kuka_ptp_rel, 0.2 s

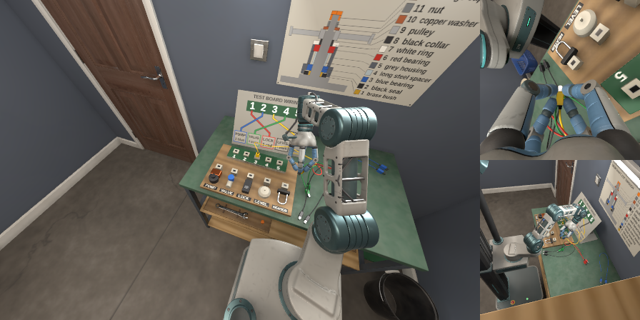R joints 12 -36 38 83 24 99 4, 487 71 125, -60 -20 -78, 80 -15 -58, 19, tips 0 -18 158, 19 0 157, 0 20 158, -20 0 158. Torso joints 561. Base. Head 20 52. Camera 11 189 706, 58 21 -79, 33 -94 0

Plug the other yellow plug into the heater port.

PTP_REL {A1 11.26, A2 -17.17, A3 1.69, A4 -4.55, A5 -16.59, A6 0.54, A7 30.43}
GRIP(4.8)
